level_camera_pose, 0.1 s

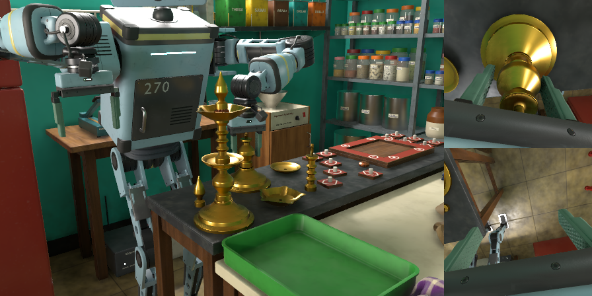R -298 185 872, 0 100 0, -82 0 -57, 110. L 69 348 1196, 0 100 0, -96 0 -27, 65. Base. Camera 449, -1 26 96, 100 2 0
R425546468500600500418500443110 L517587549500600500404500473065 B500500500

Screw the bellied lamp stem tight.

L517587549500600500429500429065
